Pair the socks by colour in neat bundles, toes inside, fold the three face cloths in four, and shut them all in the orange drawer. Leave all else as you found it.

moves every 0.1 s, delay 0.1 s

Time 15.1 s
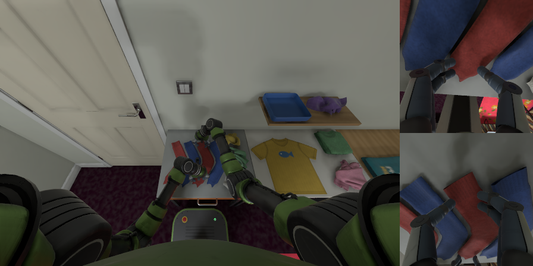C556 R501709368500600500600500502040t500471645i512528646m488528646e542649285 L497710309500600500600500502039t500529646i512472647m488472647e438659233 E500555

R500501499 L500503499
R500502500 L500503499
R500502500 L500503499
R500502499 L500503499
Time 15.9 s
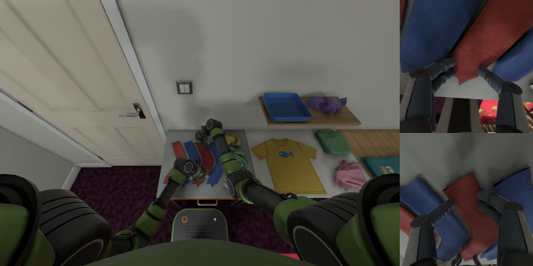C556 R501711368500600500600500502040t500471645i512528646m488528646e542649285 L497712309500600500600500502039t500529646i512472647m488472647e438659232 E500555

L500501499
hold
hold
R501500499t500505500i500496500m500496500 Lt500495500i500505500m500505500
hold
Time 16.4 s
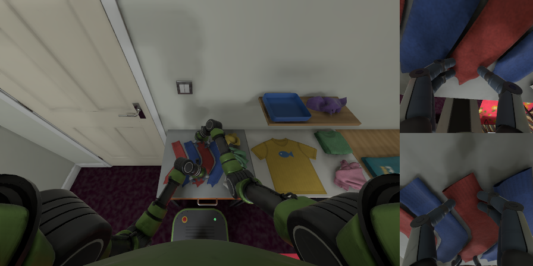C556 R501712368500600500600500502040t500471645i512528646m488528646e542649286 L497712309500600500600500502039t500529645i512472647m488472647e438659233 E500555

R501501499t500505500i500496500m500496500 L500502499t500495500
R500501499t500505500i500496500m500496500 Lt500495500i500505500m500505500
R500501499t500505500i500496500m500496500 Lt500495500i500505500m500505500
R500501499t500505500i500496500m500496500 Lt500495500
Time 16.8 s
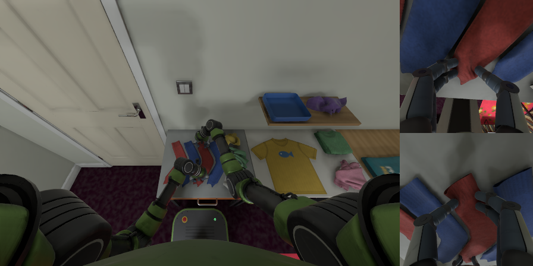C556 R501712368500600500600500502028t500478645i512523646m488523646e542649286 L497712309500600500600500502027t500523645i512479646m488479646e438659233 E500555

Rt500505500i500496500m500496500 Lt500495500i500504500m500504500
Rt500505500i500496500m500496500 Lt500495500i500504500m500504500
R500502500t500505500i500496500m500496500 Lt500495500i500504500m500504500
Rt500505500i500496500m500496500 Lt500495500i500504500m500504500
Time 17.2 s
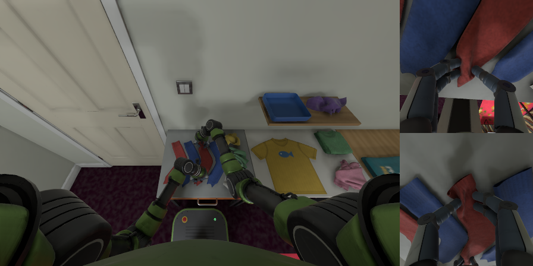C555 R501712368500600500600500502018t500484645i512518646m488518646e542649286 L497712309500600500600500502017t500517645i512483646m488483646e438659233 E500555

R500501499t500505500i500496500m500496500 Lt500495500i500504500m500504500
Rt500504500m500496500 Lt500496500i500504500m500504500
Rt500504500i500496500m500496500 Lt500496500i500504500m500504500
Rt500504500m500496500 Lt500496500i500504500m500504500
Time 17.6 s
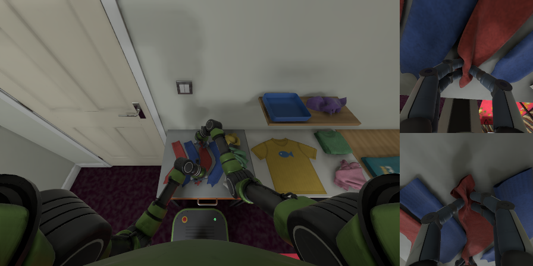C555 R501712368500600500600500502009t500488645i512515646m488515646e542648286 L497712309500600500600500502008t500513645i512487646m488487646e438659233 E500555

Rt500504500i500497500m500496500 Lt500496500i500504500m500504500
Rt500504501i500497501m500496501 Lt500496500i500504500m500504500
R500502499t500504500i500497500m500496500 Lt500496500i500504500m500504500
Rt500505500i500496500m500496500 Lt500496500i500504500m500504500
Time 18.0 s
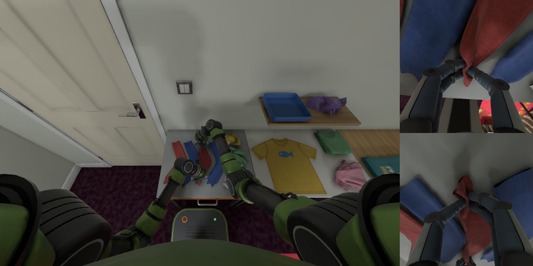C555 R501712368500600500600500502002t500493646i512512647m488511647e542649286 L497712309500600500600500502001t500509645i512491646m488491646e438659233 E500555

R501502499t500506500i500495500m500494500 Lt500501500i500504500m500505500
Rt500501500 Li500505500m500505500
R501502499i500494499m500493499 Li500506500m500506500
R501502499i500493499m500498499 L500502499t500499500i500506500m500506500
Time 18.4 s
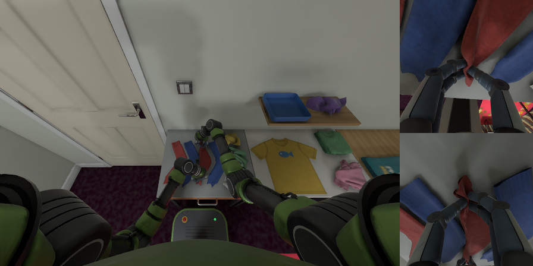C555 R501712369500600500600500502000t500492647i512510648m488509648e542649286 L497712309500600500600500502000t500511646i512494647m488494647e438659233 E500555

Ri500493499 Lt500499500i500506500m500506500
Ri500493499 Lt500487494i500509495m500510495
Rt500514493i500490495m500489495 L500502499t500475487i500518490m500518490
Rt500525485i500482490m500480490 Lt500466479i500525484m500525484
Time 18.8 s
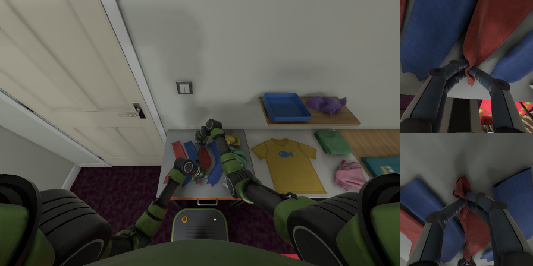C555 R501712369500600500600500502000t500491647i512508648m488509647e542648286 L497712309500600500600500502000t500511646i512496647m488496647e438659233 E500555

R500501499t500533478i500476486m500473486 L500501499t500468480i500524486
hold
R500501499m500473486 Lm500524486
L500502499
R500502499
hold
hold
hold
R500501499
hold
hold
R500502499
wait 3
R500501499
hold
hold
R500495499 L500495499
R499488499 L499488498
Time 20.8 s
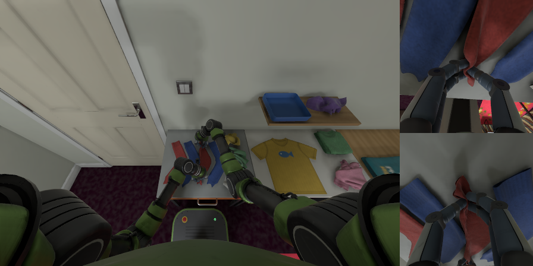C555 R501712368500600500600500502000t500493646i512508647m488508647e542649286 L497712309500600500600500502000t500510645i512497646m488497647e438659233 E500555

R499478499 L499478498
R498470499t500529481 L498471498501499500500
R497465499 L497465498501498500500
R495463499 L495463498
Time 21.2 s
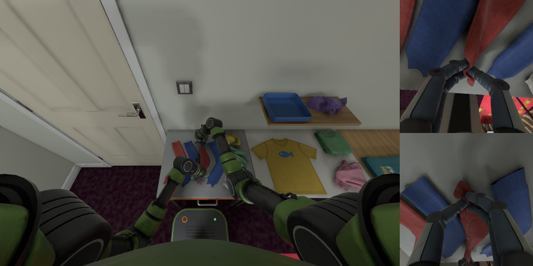C556 R501705368500600500600500502000t500495645i512506646m488507647e542649285 L496705308500600500600500502000t500509645i512497646m488497647e438659232 E500555

R490466499 L491466498500498501500
R483471499 L485471499500498501500
R475478499 L476479499500498501500
R468485499 L468485499500498500500
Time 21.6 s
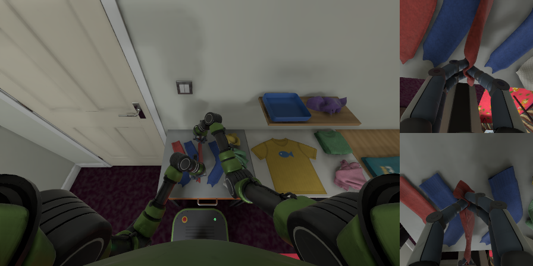C556 R497695368500600500600500502000t500495645i512506646m488507647e540648287 L493695308500600501600500505000t500509645i512497646m488497647e438659231 E500555

R463490499 L463490499500498500500
R460493499 L460493499500498500500
R458495499 L458496498
R459496498501500501500 L459496499500498500500
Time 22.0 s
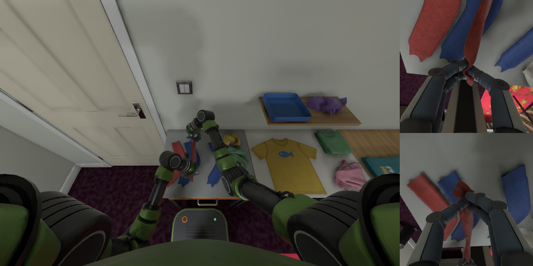C556 R485691368500600500600500502000t500495645i512506646m488507647e534645289 L481691308500600500600500507000t500509645i512497646m488497647e439658226 E500555

R461496499 L461497499500498501500
R464496498 L464497499500498501500
R470496499 L470497499500498501500
R476498499 L476498498
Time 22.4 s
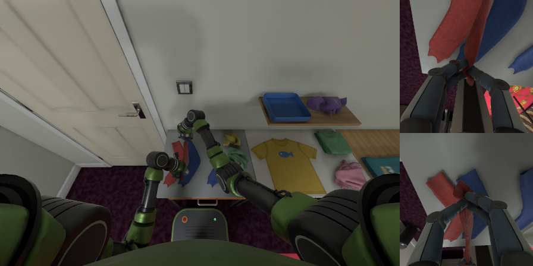C556 R473690368500600500600500502000t500495645i512506646m488507647e529642292 L468690308500600500600500509000t500509645i512497646m488497647e442658223 E500555

R485498499 L485498498
L493499499
hold
hold
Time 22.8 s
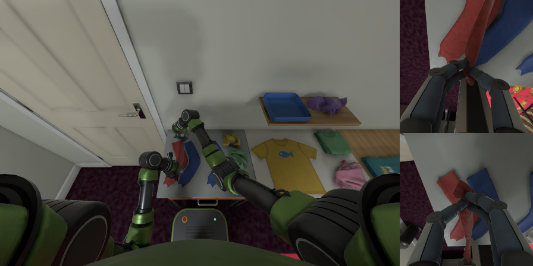C556 R468690368500600500600500502000t500495645i512506646m488507647e527641292 L464690308500600500600500510000t500509645i512497646m488497647e443657223 E500555

hold
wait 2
R504499499 L504499499
R508500499 L508500499500501500500
R512501499 L512501499500503500500
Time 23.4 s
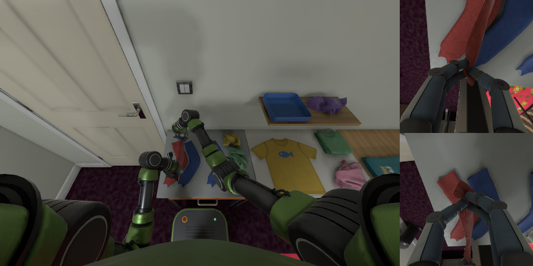C556 R468690368500600500600500502000t500495645i512506646m488507647e527641292 L464690308500600500600500510000t500509645i512497646m488497647e443658223 E500555

R514502499499501499500 L514502499500504500500
R509505499 L509505500500504499500
R501509500 L501509500
R493513499500500500500 L492513500
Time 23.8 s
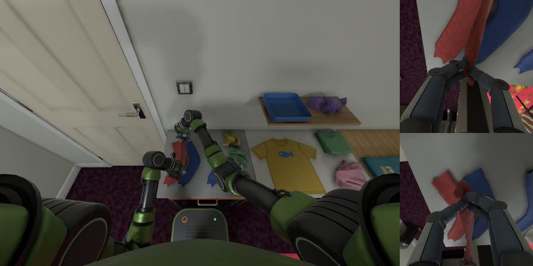C556 R471691368500600500600500501000t500495645i512506646m488507647e529642292 L467691308500600500600500506000t500509645i512497646m488497647e442658224 E500555

R486515499 L486516499
R483517499 L484518498
R482518499 L482519498
R482519499 L482519499
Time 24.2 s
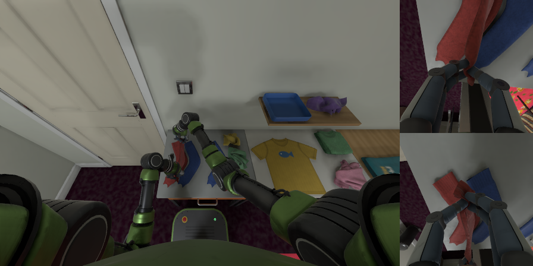C556 R467697368500600499600500501000t500495645i512506646m488507647e527641292 L463696308501600500600499505000t500509645i512497646m488497647e443657223 E500555

R483518499 L483519499
R484519499 L484519499
R485520499 L485520499
R486520499 L486520499
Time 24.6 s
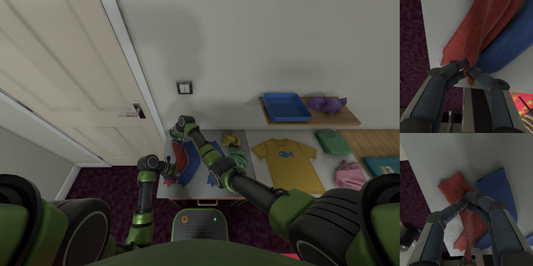C556 R461703368500600499600500501000t500495645i512506646m488507647e524638294 L457703308501600500600499505000t500509645i512497646m488497647e445657221 E500555

R488519498 L488519499500500501500
R491515499 L491516499
R494511499 L494512499
R497507499 L496507499
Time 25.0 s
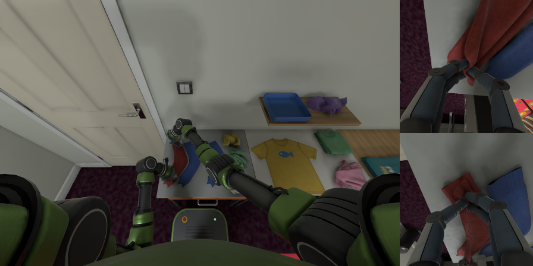C556 R457710368500600499600500501000t500495645i512506646m488507647e520635297 L453710308500600500600500505000t500509645i512497646m488497647e447657221 E500555

L498503499
hold
hold
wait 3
L502499499
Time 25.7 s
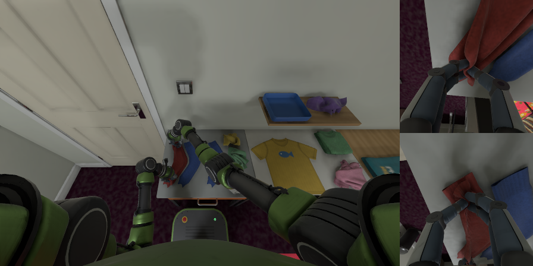C556 R457711368500600500600500501000t500495645i512506646m488507647e520634297 L452710308500600500600500505000t500509645i512497646m488497647e447657221 E500555

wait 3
Rt500528481i500478488m500475486 Lt500470481i500523486
Rt500517489i500489493m500485492 Lt500481489i500512492m500513492
Rt500493498i500508499m500506498 Lt500503498i500490499m500491499
Rt500476501i500522501m500521500 Lt500520500i500478500m500475500
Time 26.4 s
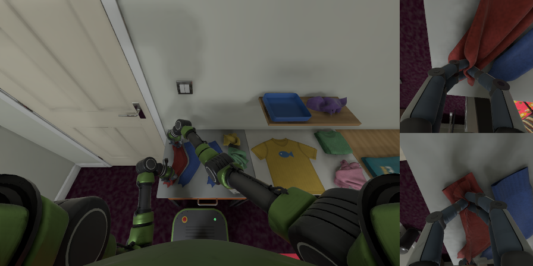C556 R457711368500600500600500501000t500495644i512506646m488508647e520634297 L453710308500600500600500505000t500509645i512496646m488496646e447657221 E500555

Rt500472501i500525501m500524500 Lt500524501i500474501m500475500
Rt500476502i500521501m500521501 Lt500522501i500477501m500477500
Rt500490500i500509500m500509500 Lt500509500i500489500m500490500
Rt500498500m500502500 Lt500502500i500496500
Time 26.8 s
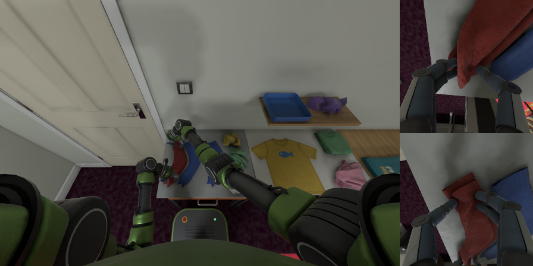C556 R457711368500600500600500501040t500470645i512528646m488528647e520634297 L453710308500600500600500505039t500530645i512474647m488473646e447657221 E500555

Rt500501500
Lt500499500
hold
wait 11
R503490499t500502500i500499500m500498500 L502492499t500498500i500502500m500502500
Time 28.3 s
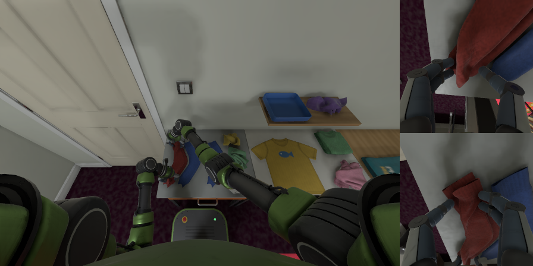C556 R457711368500600500600500501045t500468645i512530646m488530647e520634297 L453710308500600500600500505045t500532645i512469646m488469646e447657221 E500555

R505482499t500507499i500495499m500495499 L504483499t500492499i500506499m500506499
R511474499501499500500t500502500i500498500m500498500 L510475500t500497500i500502500m500502500
R519472499t500499500i500500501m500501500 L518473500500501500500t500491498i500507499m500507499
R531476499500498500500t500497501m500502501 L530477500500502500500t500503501i500498501m500498501
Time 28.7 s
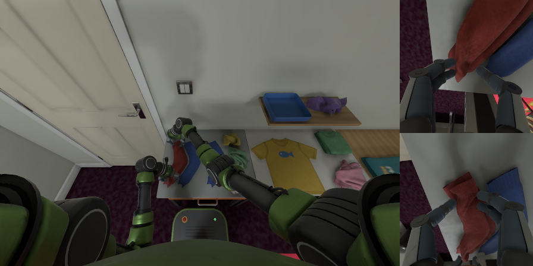C556 R459704368500600500600500502039t500472645i512528646m488528646e522637295 L455704308500600500600500505036t500527645i512473646m488473646e446657221 E500555

R542482500 L541483500500503500500
R551489499500498500500 L551489500500503500500
R557494499500498500500 L557493500500503500500i500498500m500498500
R560497499500497500500 L560496500500503499500
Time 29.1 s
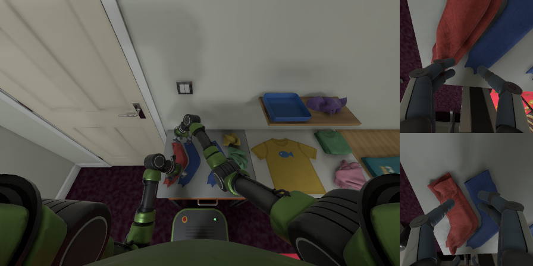C556 R474699368500600501600500504043t500470646i512529647m488529647e530643291 L470700309499600500600501502041t500529646i512471647m488471647e441658224 E500555

R561498499 L562498500500504499500
R562499500500497500500 L562499500
R562499499 L562499500500504499500
R561499499499497499500 L562499500
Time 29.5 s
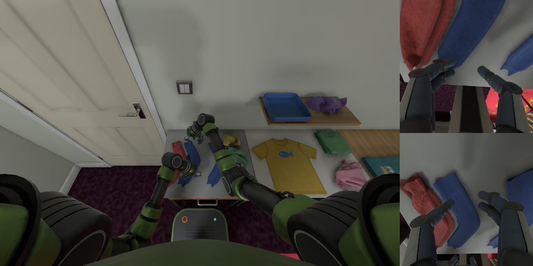C556 R491699368499600501600501506043t500470646i512529647m488529647e537646288 L487699309499600500600501498041t500530646i512471647m488471647e439658229 E500555

R560500499 L561500500501504499500
R558504500500497499500 L558504500501504499500
R554509500500497500500 L554509500500504499500
R545517499500494500500 L546516500500506499500
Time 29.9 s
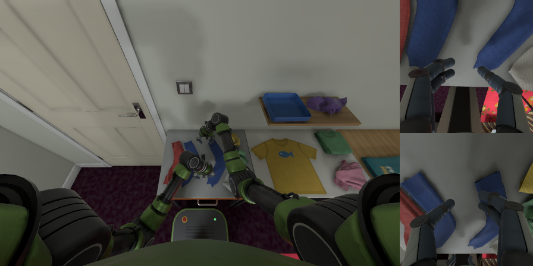C556 R510700369500600500600500509043t500470646i512529647m488529647e544649286 L506700310499600500600501494041t500530646i512471647m488471647e441659239 E500555

R536523499500492500500 L537522500500508499500
R526525499500492499500 L527525500500508499500
R518524499500494499500 L518524500500506499500
R510516499 L510517500
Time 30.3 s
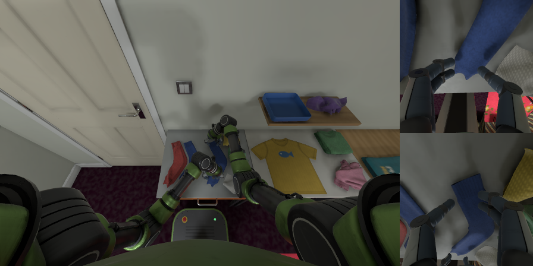C556 R522708369500600500598500518043t500470646i512529647m488529647e549649286 L518708310500600500599500486041t500530646i512471647m488471647e446659246 E500555

hold
hold
hold
hold
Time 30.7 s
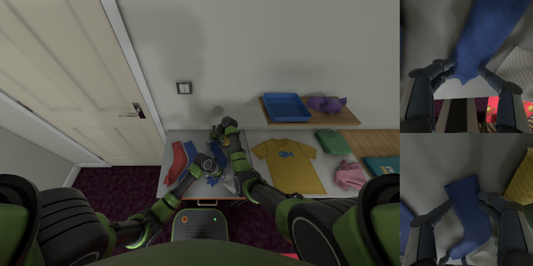C556 R524710368500600500598500519043t500470646i512529647m488529647e549649286 L520710310500600500599500484041t500530646i512471647m488471647e447659246 E500555

hold
hold
R499500499
L499499499
hold
R499499500
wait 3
